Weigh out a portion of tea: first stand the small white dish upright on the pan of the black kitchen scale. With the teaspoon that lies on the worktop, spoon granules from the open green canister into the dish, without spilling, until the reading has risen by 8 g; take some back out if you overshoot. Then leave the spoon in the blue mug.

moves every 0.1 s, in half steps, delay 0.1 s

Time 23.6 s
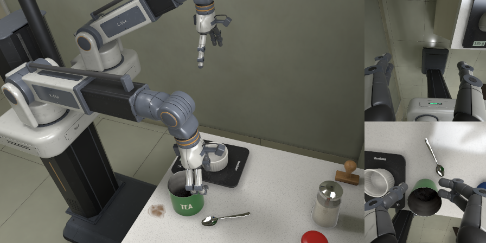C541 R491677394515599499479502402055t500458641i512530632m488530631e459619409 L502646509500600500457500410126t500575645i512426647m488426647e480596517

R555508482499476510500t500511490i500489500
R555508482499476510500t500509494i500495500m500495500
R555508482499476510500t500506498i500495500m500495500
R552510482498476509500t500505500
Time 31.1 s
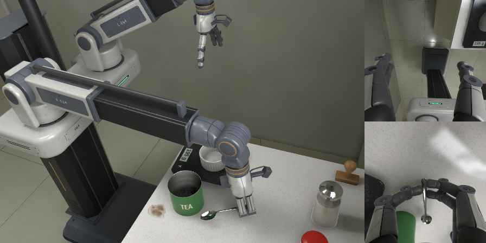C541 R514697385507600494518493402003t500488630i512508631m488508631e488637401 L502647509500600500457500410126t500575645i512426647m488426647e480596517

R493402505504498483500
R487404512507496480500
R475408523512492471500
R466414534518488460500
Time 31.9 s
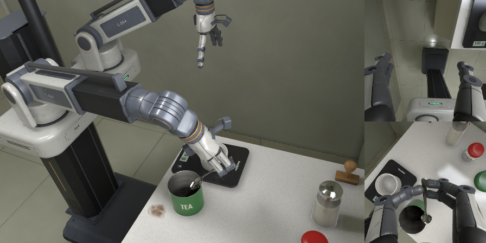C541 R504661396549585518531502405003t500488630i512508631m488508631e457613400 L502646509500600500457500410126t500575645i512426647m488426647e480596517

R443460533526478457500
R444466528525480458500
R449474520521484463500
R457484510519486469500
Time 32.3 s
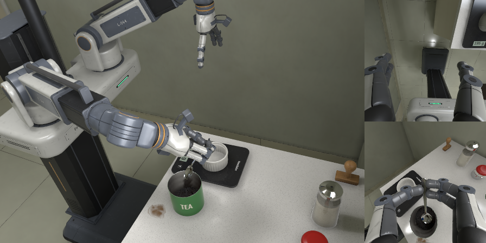C541 R493653403569561539546506411003t500488630i512508631m488507631e435618397 L502646509500600500457500410126t500575645i512426647m488426647e480596517

R469492502514492475500
R480498496510498479500
hold
R496500499
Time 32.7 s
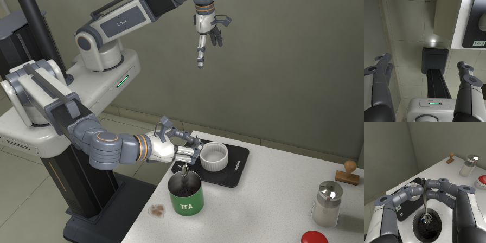C541 R487651404576544547550505414003t500488630i512508631m488507631e425625394 L502646509500600500457500410126t500575645i512426647m488426647e480596517

hold
hold
R500514503499502502500
R502534504496506502500
R502558504496506502500
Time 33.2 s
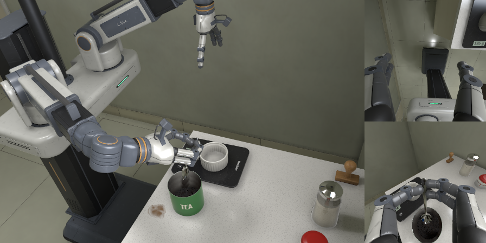C541 R487654404576545546550505413003t500488630i512508631m488507631e424627394 L502646509500600500457500410126t500575645i512426647m488426647e480596517

R499578504496504502500
R499584502
R497578500
R497562500
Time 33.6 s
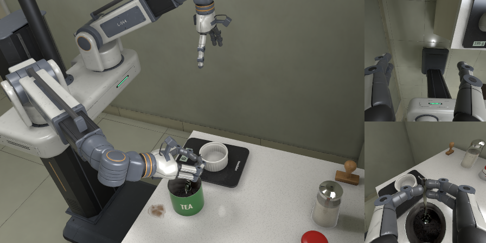C541 R488671404577546543547503412003t500488630i512508631m488507631e424639397 L502646509500600500457500410126t500575645i512426647m488426647e480596517

R496546502
R490528499498502506500
R487516497494502513500
R487512500490500521500
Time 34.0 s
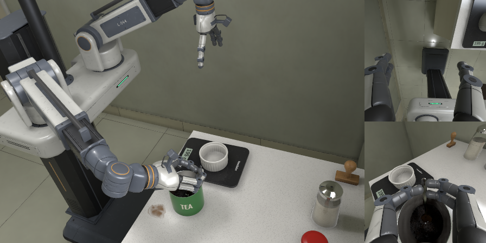C541 R487680404576549542547504412003t500488630i512509631m488507631e424647397 L502646509500600500457500410126t500575645i512426647m488426647e480596517

R490512505489498525500
R492510503489500522500
R492508501490500518500
R493502499495500512500
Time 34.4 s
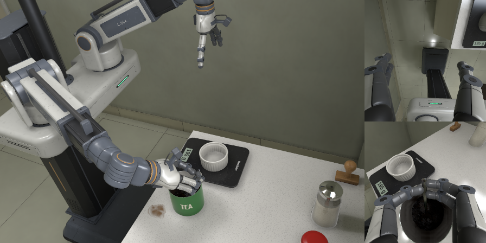C541 R484683404567563538546505411003t500488630i512508631m488507631e426643399 L502646509500600500457500410126t500575645i512426647m488426647e480596517

hold
R499498502
hold
hold
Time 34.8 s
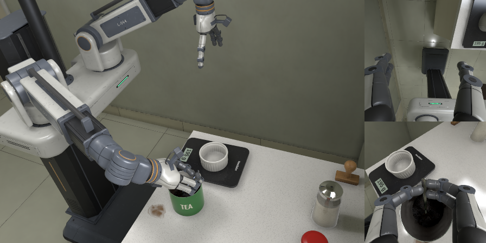C541 R484684404565566538546505411003t500488630i512508631m488507631e427641399 L502646509500600500457500410126t500575645i512426647m488426647e480596517

hold
hold
R500496503496500505500
R502494504495500509500
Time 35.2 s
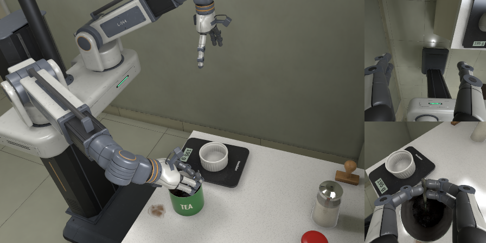C541 R484684404564567538546505411003t500488630i512508631m488507631e427641399 L502646509500600500457500410126t500575645i512426647m488426647e480596517

R508486507494498516500
R515482507496496523500
R519484508495494527500
R521488510492496530500
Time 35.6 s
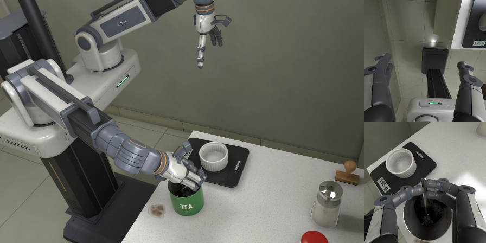C541 R486682405554576536547509412003t500488630i512508631m488507631e433636400 L502646509500600500457500410126t500575645i512426647m488426647e480596517

R521492513490498531500
R521494513488498532500
R522494511487498531500
R525492511487500531500
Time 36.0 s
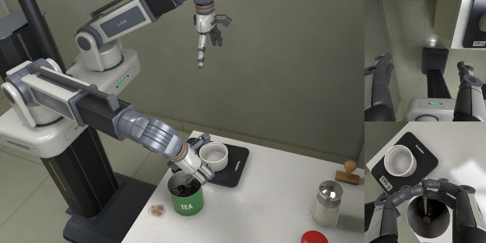C541 R490681407534589531546513412003t500488630i512508631m488508631e448629403 L502646509500600500457500410126t500575645i512426647m488426647e480596517

R524490512485500530500
R521486510487500528500
R515480507490500523500
R510474503493500518500
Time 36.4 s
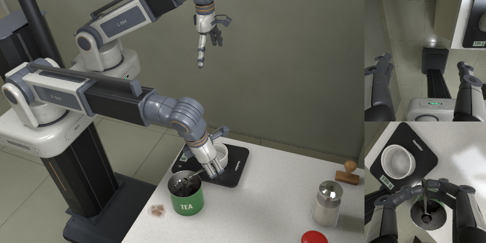C541 R495679409514597522544514411003t500488630i512508631m488507631e463623408 L502647509500600500457500410126t500575645i512426647m488426647e480596517

R509474508494500510500
R513478516495500506500
R522488532
R534494550
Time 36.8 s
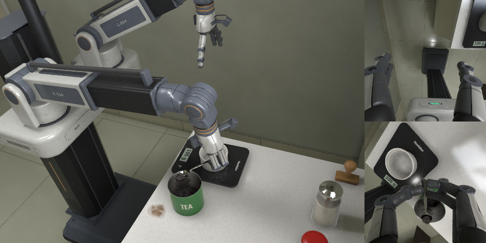C541 R498675411506598518542514410003t500488630i512508631m488508631e471618411 L502646509500600500457500410126t500575645i512426647m488426647e480596517

R545498565
R551502575
R553504580503500497500
R551504578505500494500
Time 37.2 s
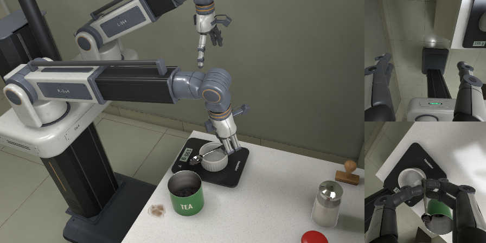C541 R508676425506598518543514411003t500488630i512508631m488507631e480618422 L502647509500600500457500410126t500575645i512426647m488426647e480596517

R545506570505500491500
R539508562506500487500
R529504549507500482500
R518500534510500479500
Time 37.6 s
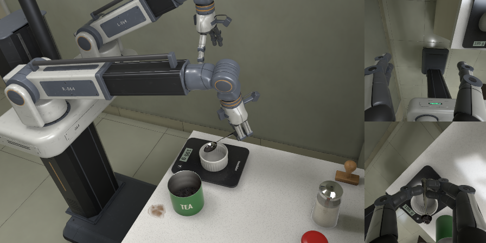C541 R518678440513597522544514411003t500488630i512509631m488508631e486620433 L502647509500600500457500410126t500575645i512426647m488426647e480596517

R504496520513500472500
R492492506516500466500
R483488496516500463500
R478484492517500462500
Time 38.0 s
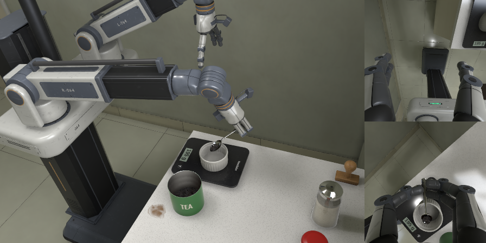C541 R519677443533589531546513412003t500488630i512508631m488507631e477623433 L502647509500600500457500410126t500575645i512426647m488426647e480596517

R475480489518500460500
R472476489518500460500
R471476488518500460500
R469476487518500460500
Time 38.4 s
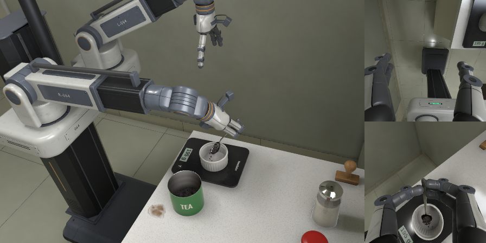C541 R515672441557571541550510414002t500488630i512508631m488507631e459629427 L502646509500600500457500410126t500575645i512426647m488426647e480596517

R469480487517500462500
R469484490516500466500
R475488492512500474500
R482492493507500482500t500505497i500496498
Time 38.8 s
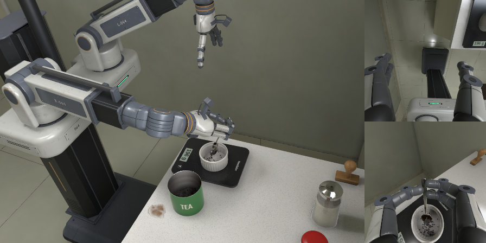C541 R509668439573548548552507415002t500488630i512508631m488507631e444637423 L502646509500600500457500410126t500575645i512426647m488426647e480596517

R490496497505500491500
hold
hold
hold
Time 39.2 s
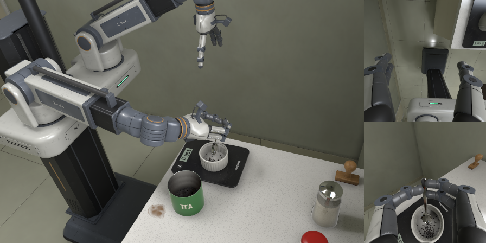C541 R508668438576542550552506415002t500488630i512508631m488507631e440640421 L502646509500600500457500410126t500575645i512426647m488426647e480596517

hold
hold
hold
hold
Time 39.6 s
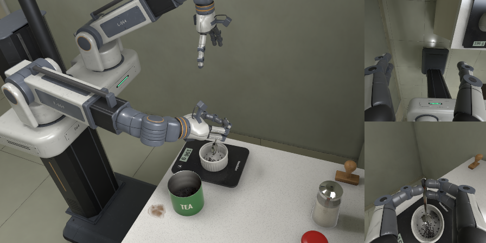C541 R508668438576543550552506415002t500488630i512508631m488507631e440640421 L502646509500600500457500410126t500575645i512426647m488426647e480596517

R497478497
R495456493498500499500
R492438488
R486432480
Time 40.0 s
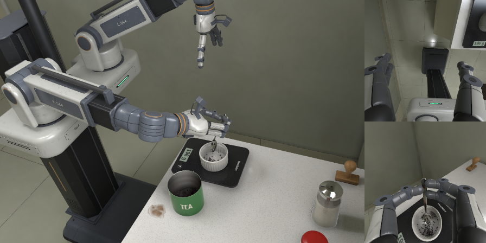C541 R507662437576543549552506415002t500488630i512508631m488507631e440636421 L502646509500600500457500410126t500575645i512426647m488426647e480596517

R474444457501500498500
R464462435
R457478418500502497500
R453486407500502497500
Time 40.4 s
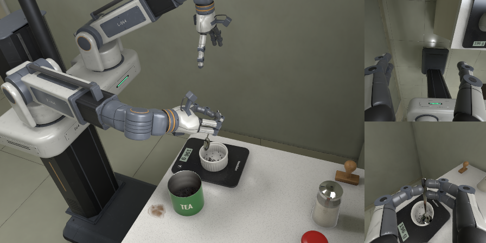C541 R501652426576542549552506415002t500488630i512508631m488507631e436628414 L502646509500600500457500410126t500575645i512426647m488426647e480596517

R450488405
R452492409500500497500
R460504426
R470520446
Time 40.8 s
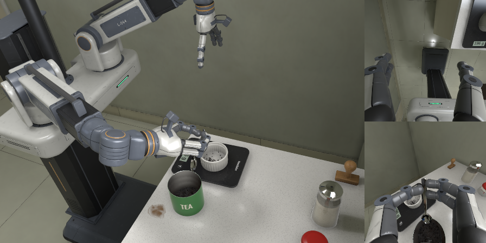C541 R491650406578540549551504414002t500488630i512508631m488507631e428627397 L502646509500600500457500410126t500575645i512426647m488426647e480596517

R482546469500502500500
R490570487
R497584497
R498586499
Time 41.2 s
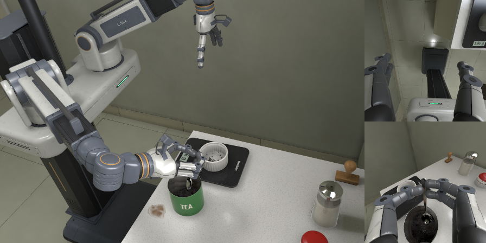C541 R488662400578540548551504414002t500488630i512508631m488507631e424635390 L502646509500600500457500410126t500575645i512426647m488426647e480596517

R497574500
R496558502
R495538503496500507500
R489522504494500513500
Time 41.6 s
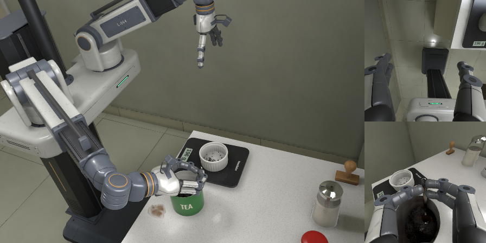C541 R488677400578540548551505414002t500488630i512508631m488507631e424648390 L502646509500600500457500410126t500575645i512426647m488426647e480596517

R484512507491500516500
R481508513492500519500
R484508515490500521500
R487508515489500522500
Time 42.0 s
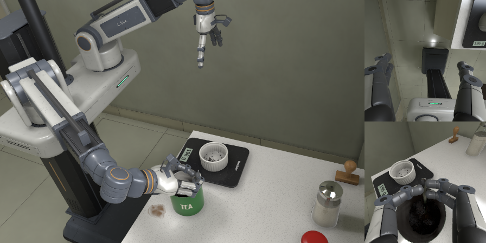C541 R484681402572552545550506414002t500488630i512508631m488507631e424646393 L502646509500600500457500410126t500575645i512426647m488426647e480596517

R494510513489500522500
R498510509492500519500
R500504506495500512500
hold
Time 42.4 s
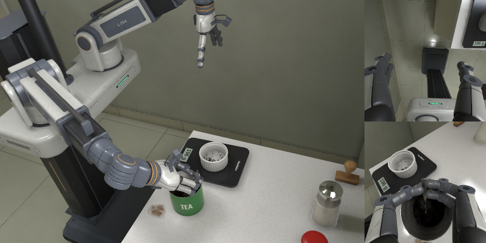C541 R483684404564565541549507413002t500488630i512508631m488507631e427642397 L502646509500600500457500410126t500575645i512426647m488426647e480596517

hold
hold
R502492501500498506500
R506484502501496511500
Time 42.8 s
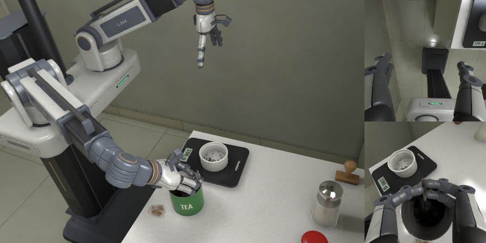C541 R483684404563566541549508413002t500488630i512508631m488507631e428641397 L502646509500600500457500410126t500575645i512426647m488426647e480596517

R512482505500494518500
R516482509499492523500
R519488508497492529500
R521492510494494532500i500497499
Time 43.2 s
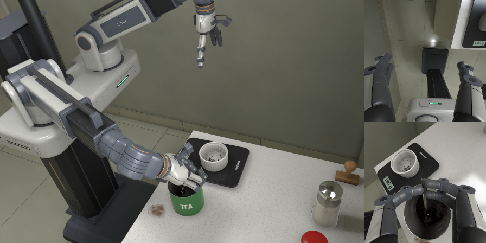C541 R486681405550575544552515416002t500488630i512508631m488507631e436636396 L502646509500600500457500410126t500575645i512426647m488426647e480596517

R521494510491496532500
R522494511488498532500
R524496512487500531500
R524494512488500529500
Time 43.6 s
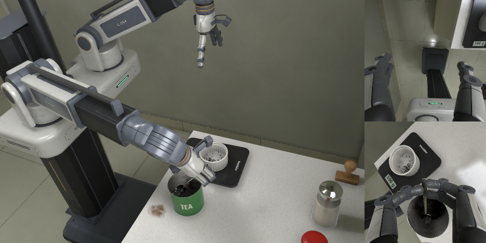C541 R491681407529587539549521416002t500488630i512508631m488507631e451629398 L502646509500600500457500410126t500575645i512426647m488426647e480596517

R521490513488500529500
R519486511487500528500
R516480509488500524500
R512476505492500519500
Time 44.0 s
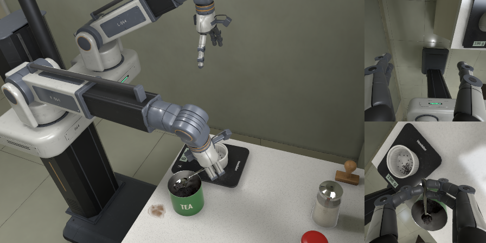C541 R495679409510595530544523413002t500488630i512508631m488507631e466624403 L502647509500600500457500410126t500575645i512426647m488426647e480596517

R509476508494500513500
R512478513
R522486529499498502500
R533494547
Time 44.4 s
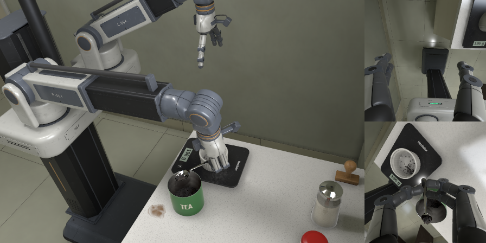C541 R498675411502596527542523413002t500488630i512508631m488507631e474619406 L502646509500600500457500410126t500575645i512426647m488426647e480596517

R545498565500500500500
R550502574
R553504580501500498500
R553504577502500494500
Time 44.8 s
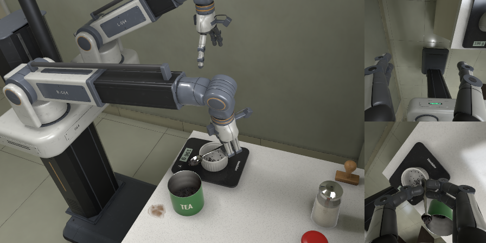C541 R508676425502596527543524413002t500488630i512508631m488507631e482619417 L502647509500600500457500410126t500575645i512426647m488426647e480596517

R548504570503500490500
R539506562506500487500
R529504549510500482500
R518502534511500478500
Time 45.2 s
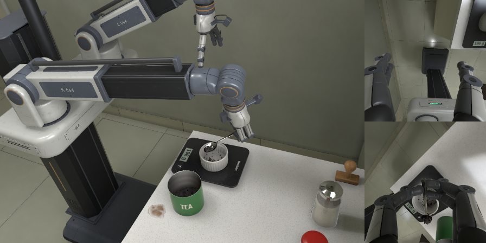C541 R518677439509595530545523413002t500488630i512508631m488507631e489621428 L502647509500600500457500410126t500575645i512426647m488426647e480596517

R503496518513500472500
R492492506515500468500
R484488497516500463500
R481484494517500462500
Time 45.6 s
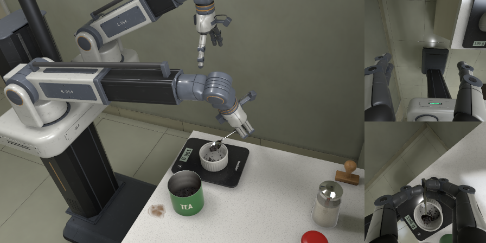C541 R520677443528588539549522416002t500488630i512508631m488507631e480624428 L502647509500600500457500410126t500575645i512426647m488426647e480596517

R478480492518500460500
R477478490518500460500
R475476489518500460500
R474476488517500462500
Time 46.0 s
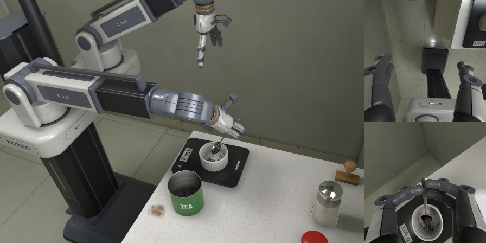C541 R516672441552570549555517418002t500488630i512508631m488507631e463629423 L502646509500600500457500410126t500575645i512426647m488426647e480596517

R472480489517500462500
R474484491516500466500
R480488493512500474500
R485490495508500481500
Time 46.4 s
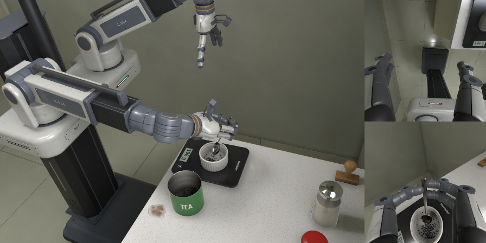C541 R511668439567548556559511420002t500488630i512508631m488507631e449637418 L502646509500600500457500410126t500575645i512426647m488426647e480596517

hold
R497496500503500497500
R499498502
hold
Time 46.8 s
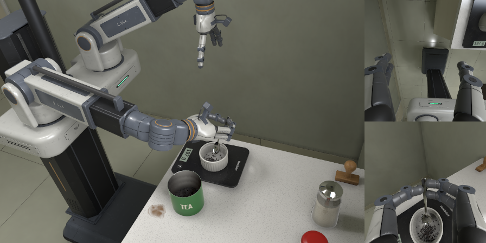C541 R510667439570542558559510420002t500488630i512509631m488507631e446640417 L502646509500600500457500410126t500575645i512426647m488426647e480596517

hold
hold
hold
hold
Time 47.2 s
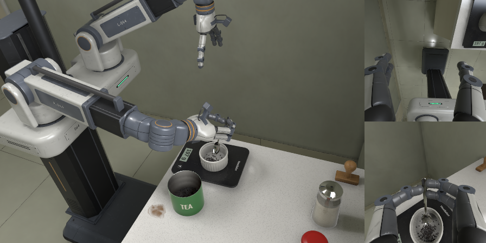C541 R510668439570542558559510420002t500488630i512509631m488507631e446640417 L502646509500600500457500410126t500575645i512426647m488426647e480596517

R496478499
R494458495
R489442491498502499500
R485436484498504499500
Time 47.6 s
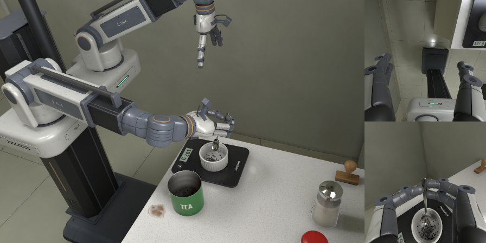C541 R509662438570542557559510420002t500488630i512509631m488507631e445637416 L502646509500600500457500410126t500575645i512426647m488426647e480596517

R470444467500506497500
R456460449498506496500
R444474436498506496500
R436484427498508496500
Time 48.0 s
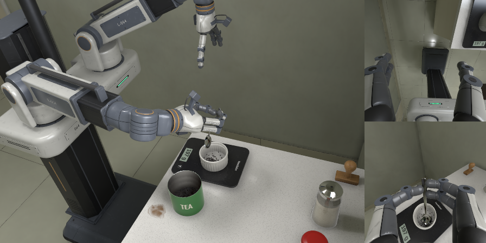C541 R502652429574541554556508417002t500488630i512509631m488507631e439628413 L502647509500600500457500410126t500575645i512426647m488426647e480596517

R434490423498508496500
R437492425498508496500
R449502440498506496500
R461518456
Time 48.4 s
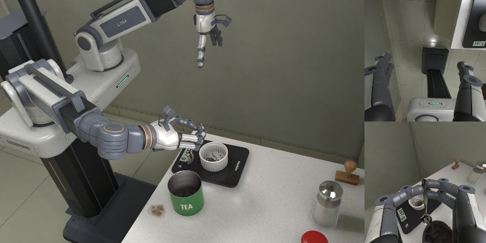C541 R489650413578539549551505414002t500488630i512509631m488507631e425627403 L502646509500600500457500410126t500575645i512426647m488426647e480596517

R477544475498502499500
R488564487
R495578496
R498584499
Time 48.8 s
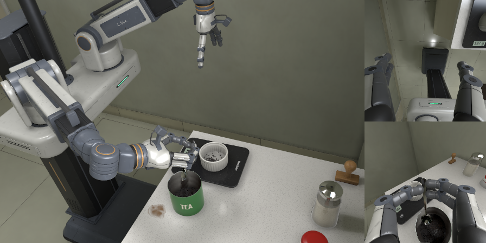C541 R485661408579538547550504413002t500488630i512509631m488507631e420635398 L502646509500600500457500410126t500575645i512426647m488426647e480596517

R499576502
R499560502
R499540502498500506500
R500528500495500512500
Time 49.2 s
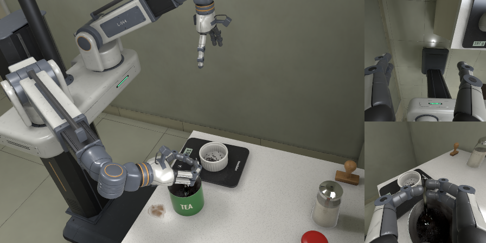C541 R485677408579539547550504413002t500488630i512509631m488507631e420648398 L502646509500600500457500410126t500575645i512426647m488426647e480596517

R501518498492500519500
R502512494488500524500
R501510490488500526500
R496512489488502526500
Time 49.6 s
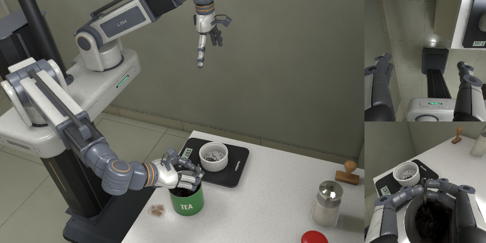C541 R485681406572553544549506413002t500488630i512509631m488507631e423647398 L502646509500600500457500410126t500575645i512426647m488426647e480596517

R492508488490500521500
R490506487493500515500
Rt500505496m500499500
hold
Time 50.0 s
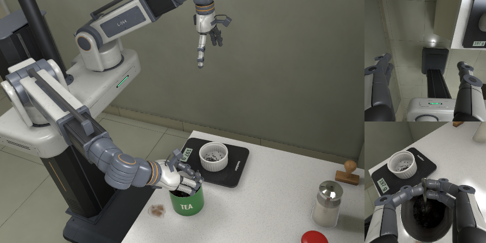C541 R484684403564565541548507413002t500488630i512509631m488507631e427642397 L502646509500600500457500410126t500575645i512426647m488426647e480596517

hold
hold
R497498500
hold
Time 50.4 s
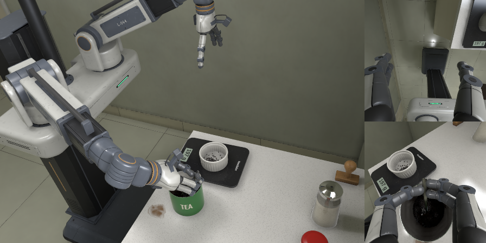C541 R484684404564565541548507413003t500489629i512509632m488508632e427642397 L502646509500600500457500410126t500575645i512426647m488426647e480596517

R500494503499498504500
R503488505499498510500m500497498
R509484508498496517500
R515482507496492523500
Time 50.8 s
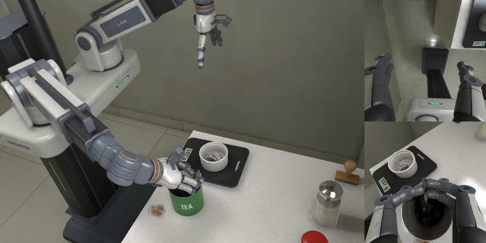C541 R484683404560568541549509413003t500489629i512509632m488508632e429640397 L502646509500600500457500410126t500575645i512426647m488426647e480596517

R519484508495492527500
R521490510494494532500
R521494513491496532500
R522494511488498532500t500504498i500495497
